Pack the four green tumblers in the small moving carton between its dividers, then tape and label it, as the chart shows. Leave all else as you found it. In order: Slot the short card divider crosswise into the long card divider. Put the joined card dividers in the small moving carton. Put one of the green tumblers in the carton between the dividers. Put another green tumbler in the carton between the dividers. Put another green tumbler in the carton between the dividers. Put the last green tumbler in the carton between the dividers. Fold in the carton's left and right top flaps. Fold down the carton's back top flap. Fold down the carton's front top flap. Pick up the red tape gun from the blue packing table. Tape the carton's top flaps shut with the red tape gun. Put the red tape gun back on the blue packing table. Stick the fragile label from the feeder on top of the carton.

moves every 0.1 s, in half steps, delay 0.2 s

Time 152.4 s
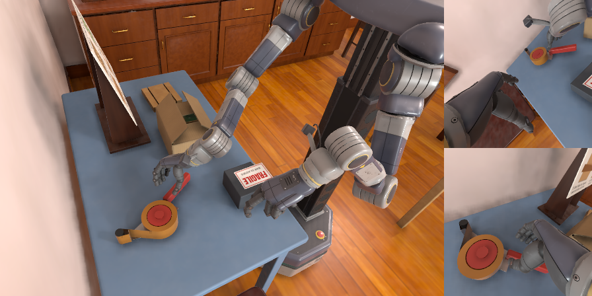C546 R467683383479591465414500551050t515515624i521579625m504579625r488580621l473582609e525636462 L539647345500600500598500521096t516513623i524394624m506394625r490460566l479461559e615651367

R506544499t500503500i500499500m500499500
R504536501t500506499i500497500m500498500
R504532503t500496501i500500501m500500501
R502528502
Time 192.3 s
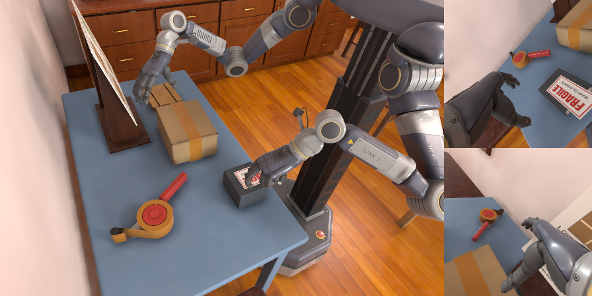C546 R456640446507598480452486414096t514472614i521621614m504622616r487623612l472618592e519638507 L541657373499600500598501521080t515501624i523406626m506406625r490460566l478460559e633630344

R483480543512468509500
R482480545512468509500
R482480545514468509500
R483480543514466509500
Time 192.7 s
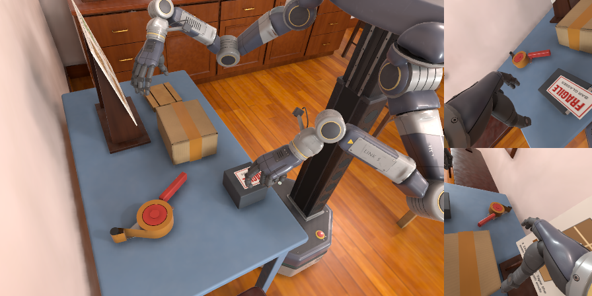C546 R452636455504599490473492404096t514472614i521621614m504622616r487623612l472618592e513631510 L541657373499600500598501521080t515501624i523406626m506406625r490460566l478460559e633630344

R487484532511474508500
R495492515
hold
R504498501500500500500
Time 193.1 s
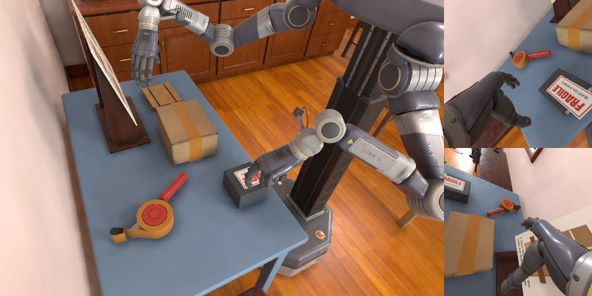C546 R448633463499600499494499400096t514472614i521621614m504622616r487623612l472618592e507622512 L541657373499600500598501521080t515501624i523406626m506406625r490460566l478460559e633630344

hold
B500500503
B501500512
B503499526
B505498539
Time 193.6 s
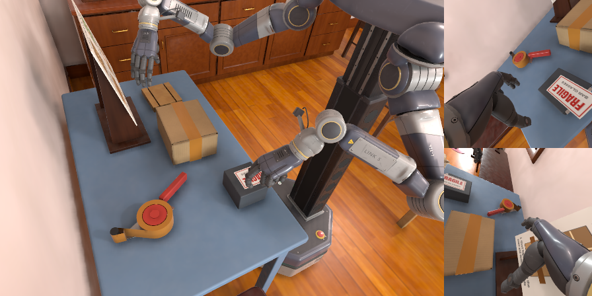C546 R448632463499600499495499400096t514472614i521621614m504622616r487623612l472618592e507622512 L541657373499600500598501521080t515501624i523406626m506406625r490460566l478460559e634630344

B506498550
B507498558
B508498566
B509498571
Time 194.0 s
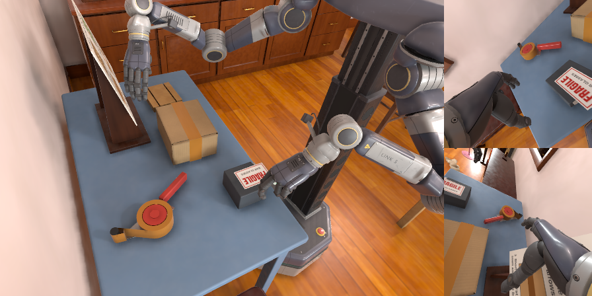C546 R446633441500600499507499400096t514472614i521621614m504622616r487623612l472618592e499622500 L550657364500600499594501534080t515501624i523406626m506406625r490460566l478460559e644630346

B509497574
B509497573
B508498571
R502498502 B508498566
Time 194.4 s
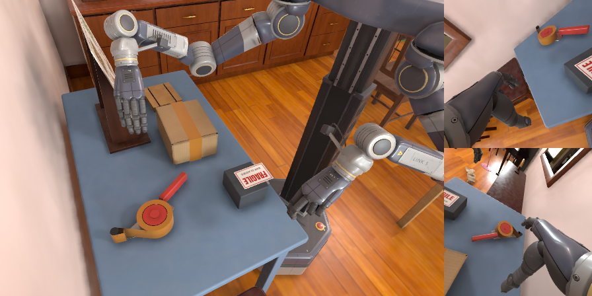C546 R450633404500600499529499404096t514472614i521621614m504622616r487623612l472618592e489622474 L568657352500600500584501554080t515501624i523406626m506406625r490460566l478460559e663630355

B507498558
B506498548
B504499538
B503499526
